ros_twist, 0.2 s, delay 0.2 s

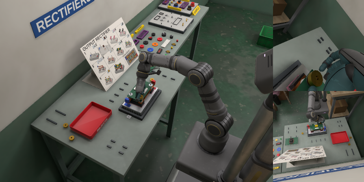R 476 5 104, 1 -1 -100, -12 99 -1, 21, tips 13 16 91, 14 62 91, 5 37 62. Base. Camera 65 777 1032, 35 -62 -71, -87 -49 0

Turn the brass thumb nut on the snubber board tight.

twist: {linear: {x: -0.001, y: -0.001, z: -0.006}, angular: {x: -0.08, y: -0.11, z: 2.12}}
gripper: {position: 0.021}
thumb: {thumb_x: 0.000, thumb_y: 0.000, thumb_z: 0.000}
index: {index_x: 0.000, index_y: 0.000, index_z: 0.000}
middle: {middle_x: 0.000, middle_y: 0.000, middle_z: 0.000}
cmd_vel: {linear: {x: 0.000, y: 0.000}, angular: {z: 0.00}}
